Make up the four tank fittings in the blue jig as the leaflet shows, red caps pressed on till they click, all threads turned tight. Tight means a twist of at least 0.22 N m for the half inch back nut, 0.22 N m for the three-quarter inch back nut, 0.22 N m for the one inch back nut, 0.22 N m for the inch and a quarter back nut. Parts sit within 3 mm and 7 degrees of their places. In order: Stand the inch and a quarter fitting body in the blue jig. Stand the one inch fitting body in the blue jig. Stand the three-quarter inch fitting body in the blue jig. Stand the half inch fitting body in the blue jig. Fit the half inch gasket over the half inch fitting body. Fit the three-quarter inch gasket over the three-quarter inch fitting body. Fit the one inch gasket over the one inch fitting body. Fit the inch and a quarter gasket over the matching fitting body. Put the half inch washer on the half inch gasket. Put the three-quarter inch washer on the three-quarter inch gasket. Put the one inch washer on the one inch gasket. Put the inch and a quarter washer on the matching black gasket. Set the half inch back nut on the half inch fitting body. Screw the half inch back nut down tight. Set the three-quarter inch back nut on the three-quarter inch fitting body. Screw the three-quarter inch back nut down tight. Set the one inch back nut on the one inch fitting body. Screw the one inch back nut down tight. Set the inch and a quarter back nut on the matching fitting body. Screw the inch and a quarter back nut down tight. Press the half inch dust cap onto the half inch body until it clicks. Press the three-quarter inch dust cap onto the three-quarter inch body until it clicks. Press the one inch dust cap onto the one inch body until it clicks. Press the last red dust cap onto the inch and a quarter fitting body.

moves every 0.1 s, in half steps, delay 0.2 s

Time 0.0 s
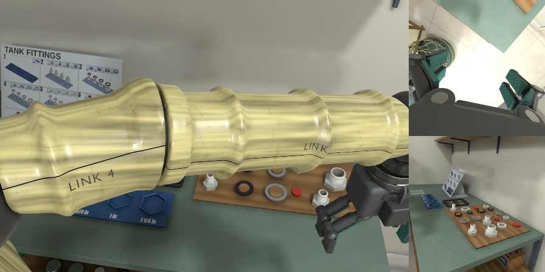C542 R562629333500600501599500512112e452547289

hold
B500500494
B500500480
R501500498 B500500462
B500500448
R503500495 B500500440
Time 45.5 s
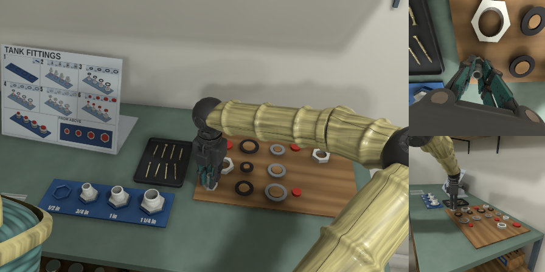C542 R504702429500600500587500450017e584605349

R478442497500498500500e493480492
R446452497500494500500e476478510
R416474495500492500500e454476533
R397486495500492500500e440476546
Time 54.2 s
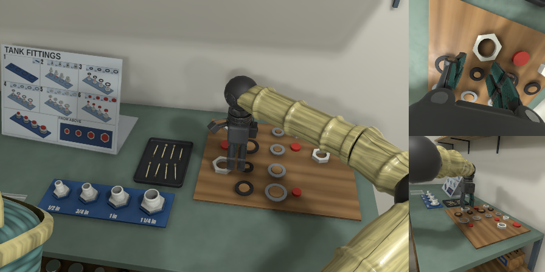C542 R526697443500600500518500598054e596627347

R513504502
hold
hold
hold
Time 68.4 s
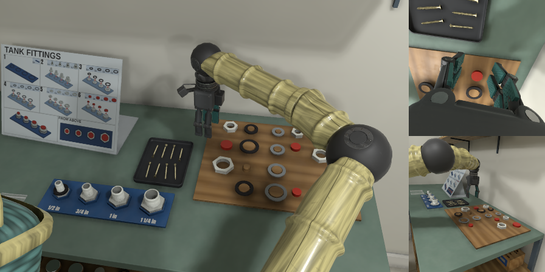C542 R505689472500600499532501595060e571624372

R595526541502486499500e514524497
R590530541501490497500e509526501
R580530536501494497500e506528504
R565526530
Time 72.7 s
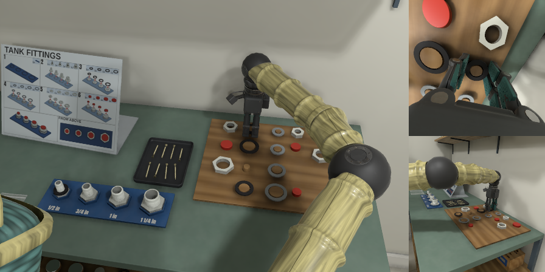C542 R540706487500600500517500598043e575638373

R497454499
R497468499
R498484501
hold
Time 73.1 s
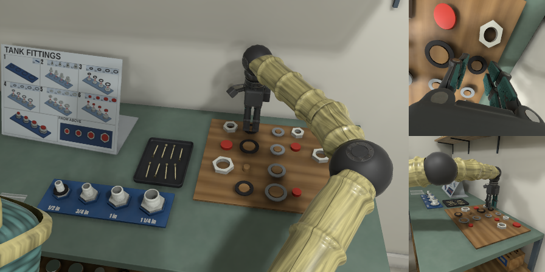C542 R539699487500600500517500598043e575634373

hold
hold
R500500500
hold
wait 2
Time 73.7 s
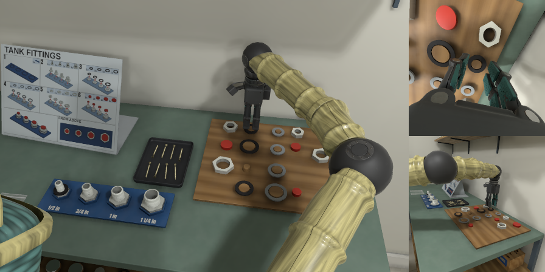C542 R540698487500600500517500598043e574633372

R497506499502500499517
R497514499e504512501
R498512501500500500500
hold
hold
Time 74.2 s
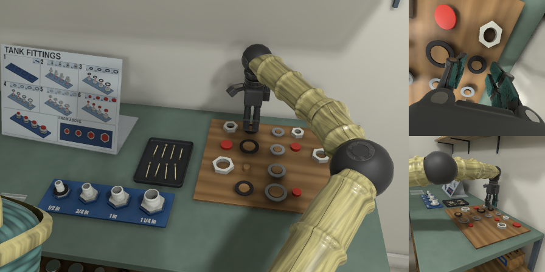C542 R539699487500600500517499598059e575634372

R499498498
hold
hold
hold
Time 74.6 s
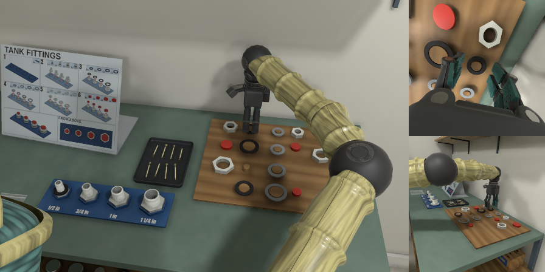C542 R539700487500600500517500598060e575635373

hold
R500512500
R500524500
R502530499
R502528499
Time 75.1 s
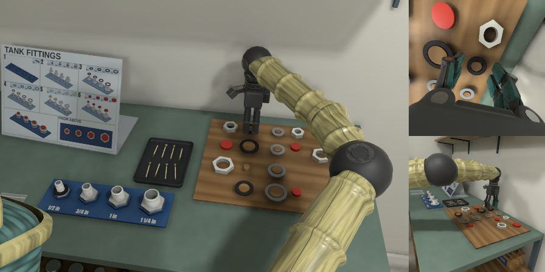C542 R540702487500600500517500598060e575635373

hold
R500504500
R498498501500500500482
hold
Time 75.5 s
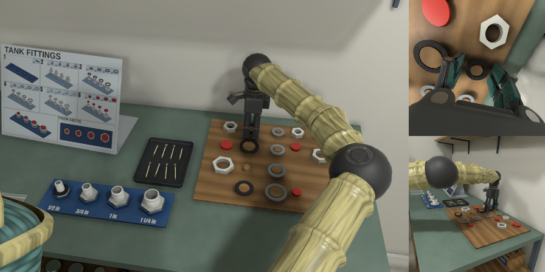C542 R540707487500600500517500598060e575637373

hold
R499500498
hold
hold
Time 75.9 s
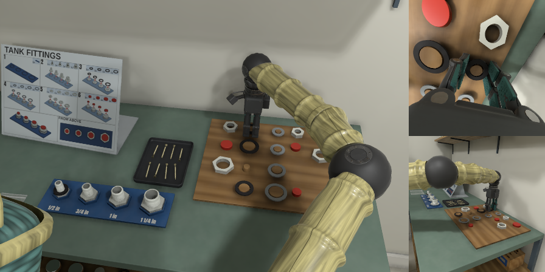C542 R540706487500600500517500598042e575637373

hold
R500478500
R500458500e499488498
R497454499
R497470499
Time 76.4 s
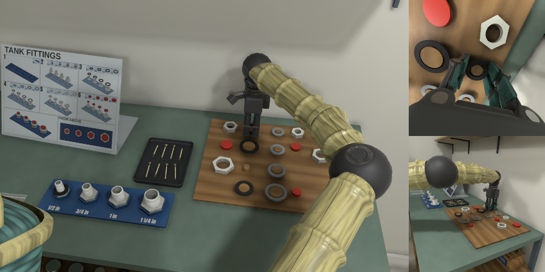C542 R540705487500600500517500598042e575637373

R500484500
R500494500
hold
hold
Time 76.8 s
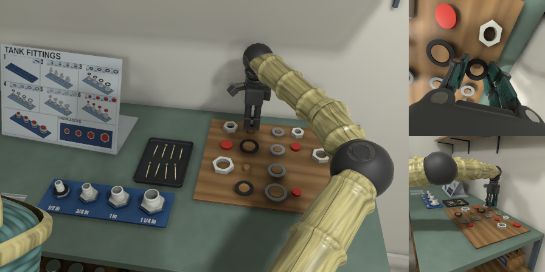C542 R540698487500600500517500598042e575634372

hold
R492496496500502500500
R482494491500506500500
R466494482500512500500
R452494472500518500500
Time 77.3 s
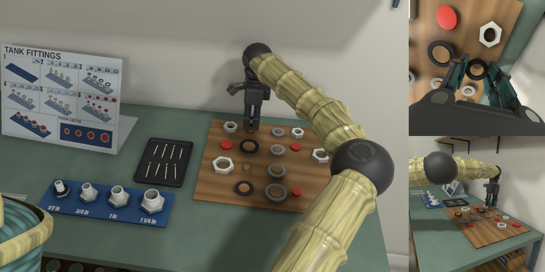C542 R539698486500600500519500598042e575634372

R436494463500524500500e506488492
R421492455500528500500e504488492
R413492452500532500500e500482494
R410492448500534500500e495478498
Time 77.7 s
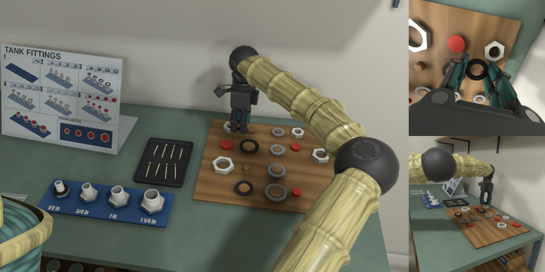C542 R527697480500600500533500594042e576631371

R408492447499534503500e492480501
R408492447499532503500e488478502
R408492447498532501500e483478506
R406494448498534501500e478478510
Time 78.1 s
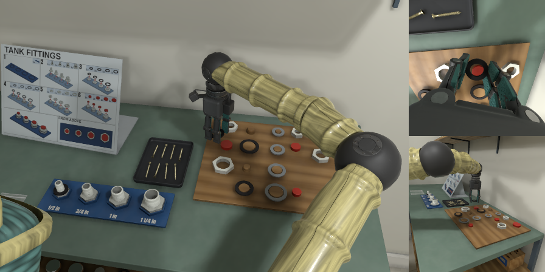C542 R508695469500600501556499583042e575627370

R406492450499534503500e476476510
R410492448499534503500e475474508
R410494447498534501500e469474513
R408494447500534500500e465474514
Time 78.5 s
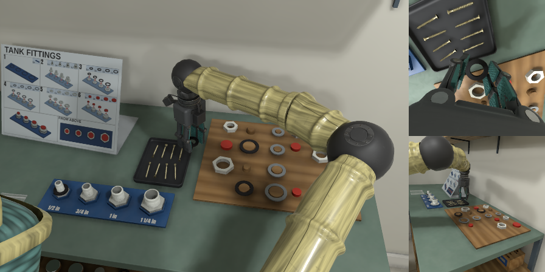C542 R488694458500600500575500567042e571621371

R408492449500532500500e461472516
R410494448498534501500e457472517
R408494449499534503500e453472518
R408494447501534502500e451472517
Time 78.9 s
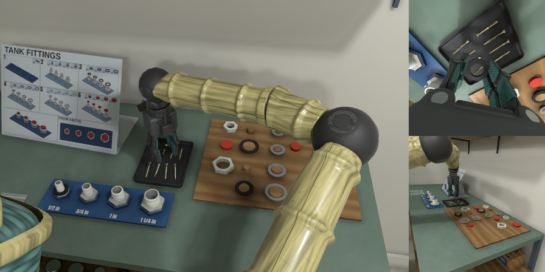C542 R468692447501600501589499546042e563615374

R408494447500534500500e447474518
R410494448498534501500
R408496449499532503500
R410498448501532502500e436470516
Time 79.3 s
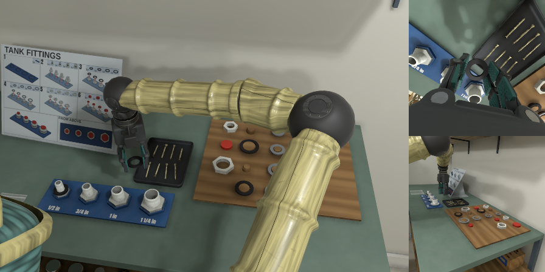C542 R448691436501600501598499521042e552609378

R413498450500532500500e436476516
R419500454498530501500e437476513
R431502460498526501500e444480509
R447504468501520502500e456486507
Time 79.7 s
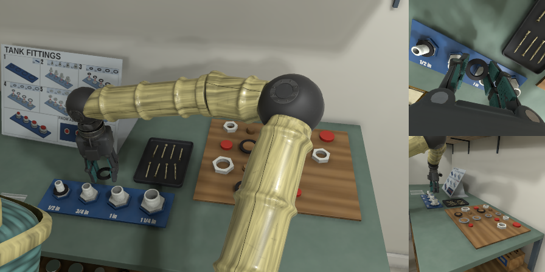C542 R429691425501600501600499497042e538602381

R466508480501514502500
R482510489
R492508496498502501500
hold
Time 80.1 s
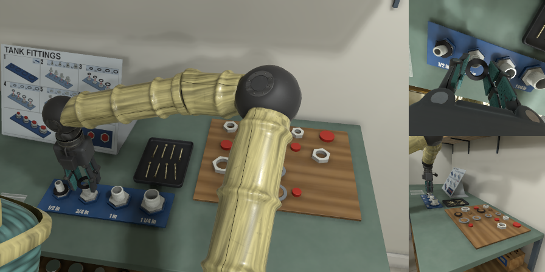C542 R419692419500600500599500483042e528598383

hold
hold
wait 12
R501506502
R499510504
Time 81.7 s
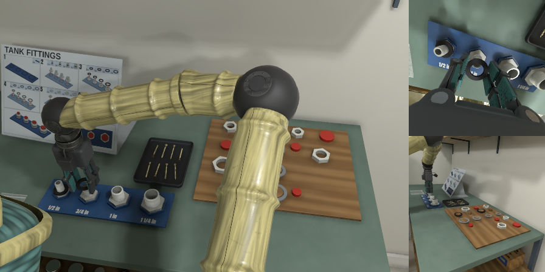C542 R418693419500600500599500483042e527599384

R499512504
R499510504
R499506503
hold
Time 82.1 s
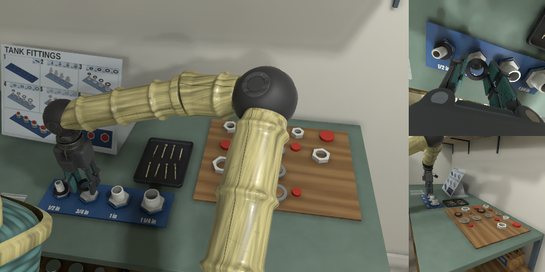C542 R418695420500600500599500483042e526599384

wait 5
R499502503
hold
R499504503
R499504503
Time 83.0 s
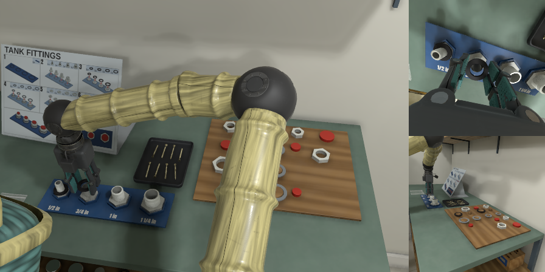C542 R418695420500600500599500483042e526600384

R501504502
R500506500
hold
R500504500
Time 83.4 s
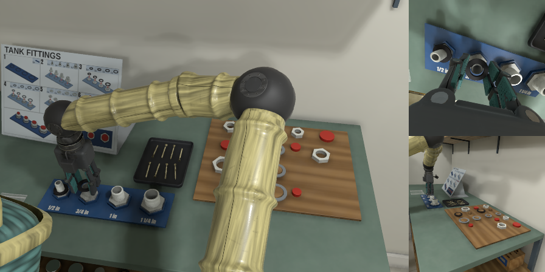C542 R418696421500600500599500483042e526600385

R500502500
hold
hold
R497502499
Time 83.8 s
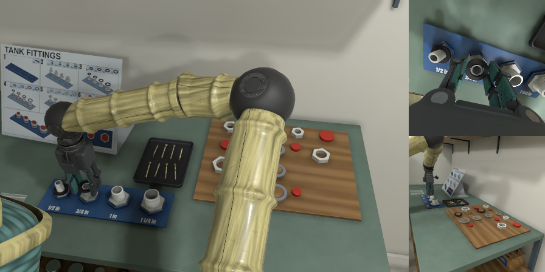C542 R418697421500600500599500483042e526601385

R497504499e503506503
R499508498e503508503
R500510500e501504502
R500512500e499504503
R498514501e501506504
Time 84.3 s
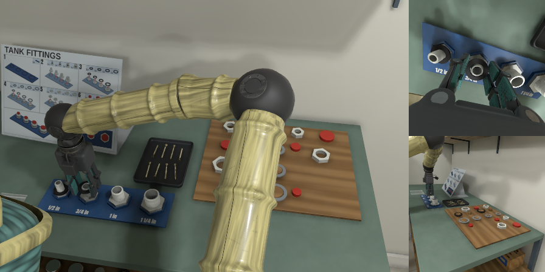C542 R418699420500600500599500483042e526601385

R500516500e499508504
R500514500500502500515e501506504
R500508500
hold
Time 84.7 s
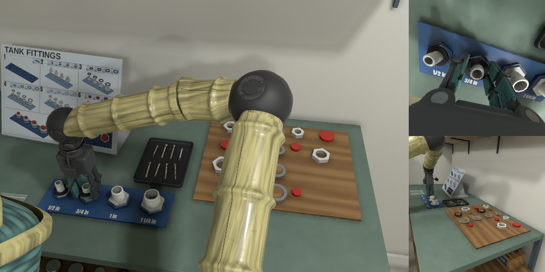C542 R418702420500600500599500483042e525603386

hold
hold
hold
R499488498
R502472499503500501510
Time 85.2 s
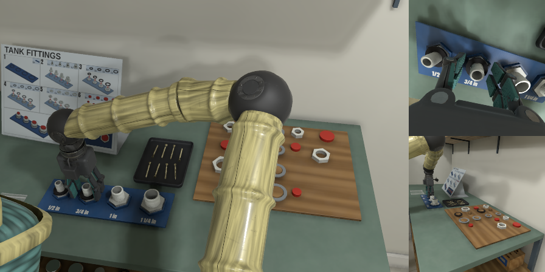C542 R418702421500600500598500482057e525603387

R508448499e518480483
R521436499500500500500e528478478
R554448503e552480472
R588468503e579490464
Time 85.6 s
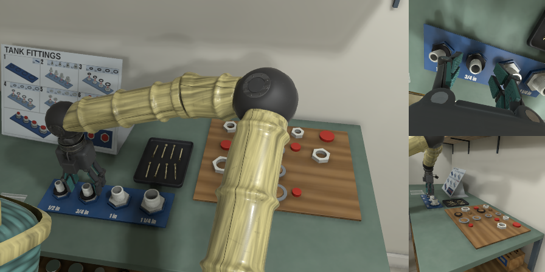C542 R419694420499600501598501482067e527600385

R609486503e594502461
R613496503e596508458
R611498504e592508455
R609498503e589510452
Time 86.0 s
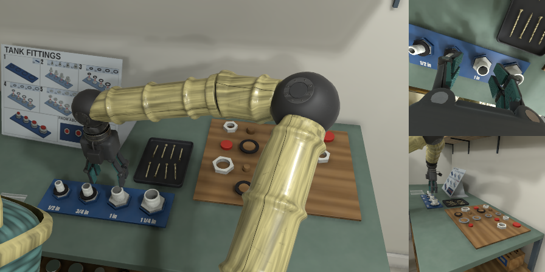C542 R439689421499600501598501482067e543598377

R611496504e586514449
R611498504e583516446
R611500504e580520445
R611502504e576522444
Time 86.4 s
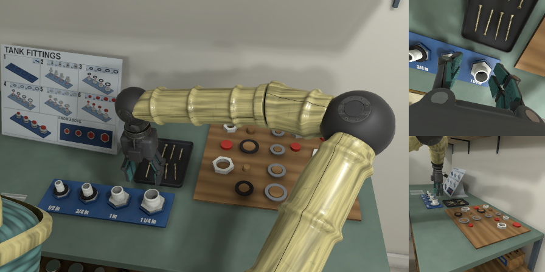C542 R463688422499600501598501482067e563601367

R611506504e573524443
R611512504e568528445
R609516505e563530444
R608520505e560532446
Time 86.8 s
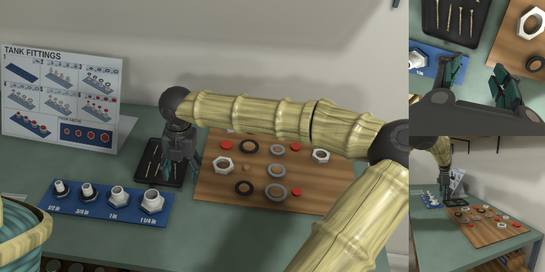C542 R487689422499600500598501482067e580606354

R608526505e558534446
R605530504e552536448
R594532503e543534453
R579530502e532528464
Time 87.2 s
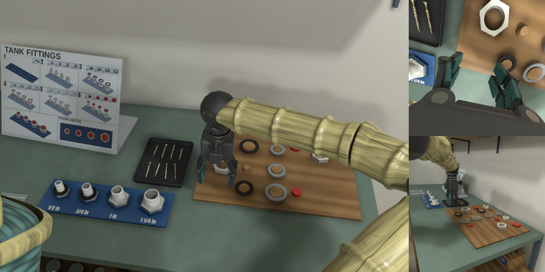C542 R511694423499600500598501482067e594613342

R556522502e523522475
R532514502
R513506500
hold
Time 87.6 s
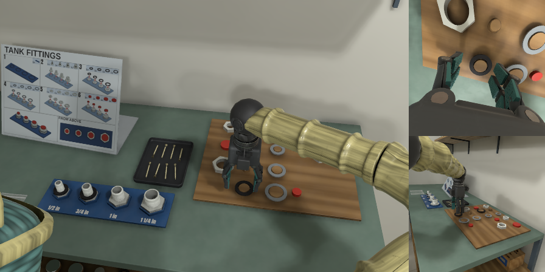C542 R527700423499600500598501482067e602620333

hold
R498498501
hold
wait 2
R500510500
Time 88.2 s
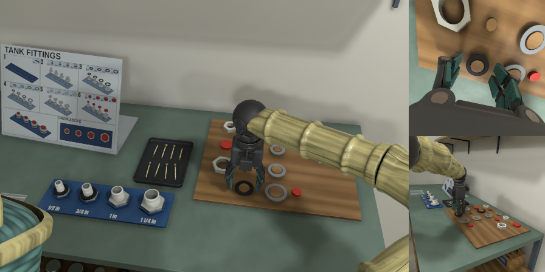C542 R528701423500600500598500482067e603620332

R500522500
R500528500
R500526500
R500516500
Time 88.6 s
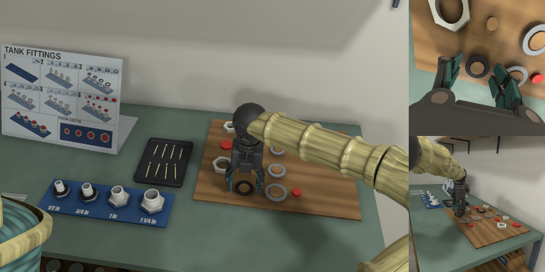C542 R528704423500600500598500482067e603621333

hold
hold
R500498500500500500483
hold
hold
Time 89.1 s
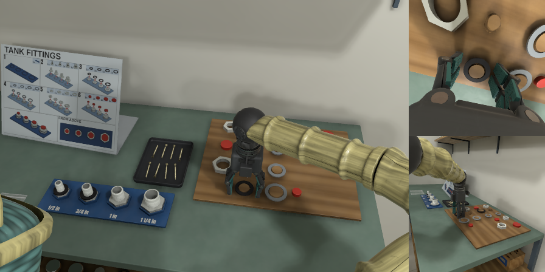C542 R528707424500600500598500482067e603622333

hold
hold
hold
R497478499
R497458499e499488492
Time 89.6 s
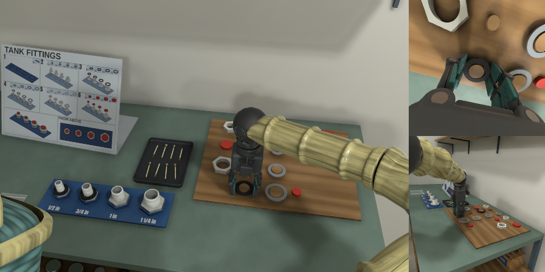C542 R528707424500600500598500482050e603622333

R497456499e501490491
R500470500
R501484502499500498500
hold
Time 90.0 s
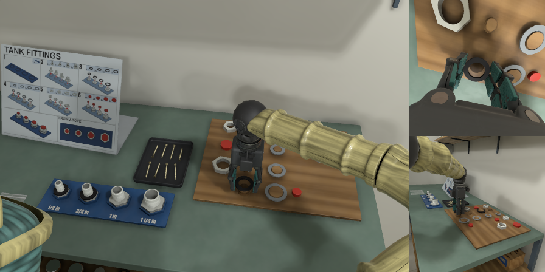C542 R528700423499600500598501482050e603620332

hold
hold
hold
R491496499
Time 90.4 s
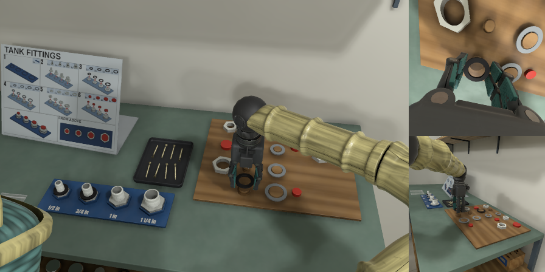C542 R528698424500600500598500482050e602619332

R480490496
R460488495
R443490494e481486525
R422490493e471482538
R406488490e461476545
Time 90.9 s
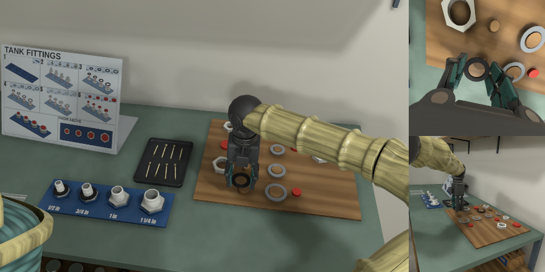C542 R524697423500600500598500482050e601617334

R392486488e452470552
R388486488e445468555
R388488488e441468556
R390488487e439472555
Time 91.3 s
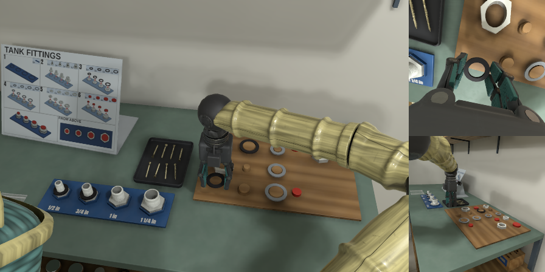C542 R504694421501600500598499482050e592612343

R388488488e434472554
R388492488e430474554
R388492488e427474553
R390494489e423478552
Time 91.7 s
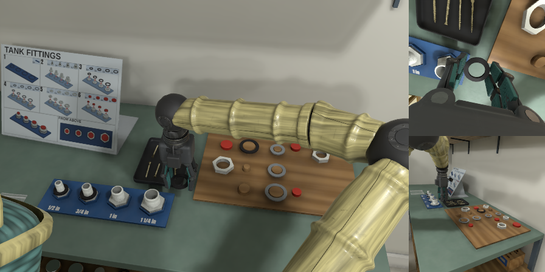C542 R480692419501600500598499482050e578605356

R393496490501498502500e422482550
R399500488e425486545
R414504490e435490537
R434506493e448496528
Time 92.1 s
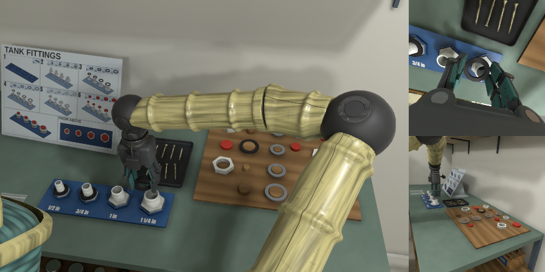C542 R456690417501600500599499483050e561600368

R458508495e467500520
R476510498
R489506499
hold
